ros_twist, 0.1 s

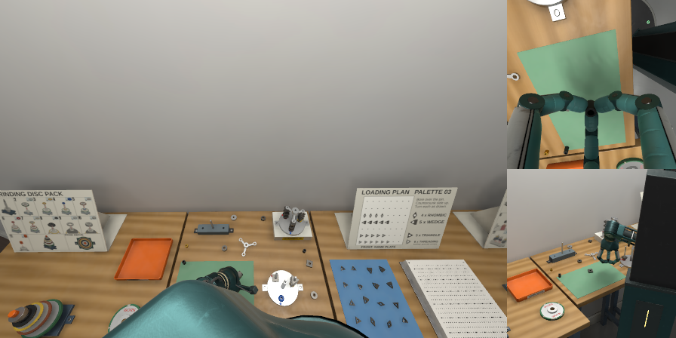R 111 232 940, 0 0 -100, -99 -14 0, 9, tips 0 -15 135, 11 7 136, -9 5 136. Base. Head 50 46. Camera 82 61 1729, 45 53 -72, 76 -65 0

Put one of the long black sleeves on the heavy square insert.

twist: {linear: {x: 0.214, y: -0.080, z: 0.075}, angular: {x: 0.00, y: -0.01, z: -0.11}}
gripper: {position: 0.000}
thumb: {thumb_x: 0.000, thumb_y: 0.000, thumb_z: 0.000}
index: {index_x: 0.000, index_y: 0.000, index_z: 0.000}
middle: {middle_x: 0.000, middle_y: 0.000, middle_z: 0.000}
cmd_vel: {linear: {x: 0.000, y: 0.000}, angular: {z: 0.00}}
head: {pan: 0.00, tilt: 0.00}
